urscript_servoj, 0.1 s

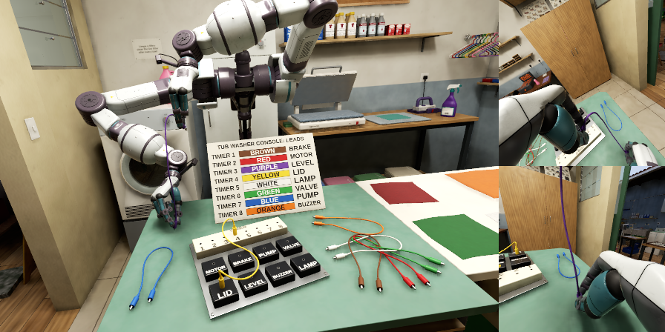R joints 94 74 -118 132 -8 -69 146, 578 -331 35, 49 24 -83, 71 -67 22, 0, tips 21 45 153, 24 71 155, 9 56 79. L joints 141 5 -102 107 80 -75 106, 576 -253 383, 1 -9 -100, -100 1 -1, 0, tips 21 -44 152, 24 -71 155, 9 -56 79. Torso joints 510. Base. Camera 1442 -127 536, -93 8 -35, 11 99 -7
servoj([1.6342, 1.2973, -2.0537, 2.2963, -0.1341, -1.2015, 2.5463]) # right
rq_move(255) # right
set_thumb([0.021, 0.045, 0.153]) # right
set_index([0.024, 0.071, 0.155]) # right
set_middle([0.009, 0.056, 0.079]) # right
servoj([2.4621, 0.0883, -1.7876, 1.8661, 1.3955, -1.3095, 1.8571]) # left
rq_move(255) # left
set_thumb([0.021, -0.044, 0.152]) # left
set_index([0.024, -0.071, 0.155]) # left
set_middle([0.009, -0.056, 0.079]) # left
set_torso([0.510])
set_base([0.000, 0.000, 0.0000])

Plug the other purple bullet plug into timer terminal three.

servoj([1.6364, 1.2982, -2.0513, 2.2998, -0.1295, -1.2038, 2.5418]) # right
rq_move(254) # right
set_thumb([0.023, 0.064, 0.146]) # right
set_index([0.027, 0.052, 0.147]) # right
servoj([2.4567, 0.1067, -1.7897, 1.8766, 1.3861, -1.3013, 1.8569]) # left
set_thumb([0.025, -0.063, 0.146]) # left
set_index([0.027, -0.053, 0.147]) # left
set_base([0.000, 0.000, -0.0002])
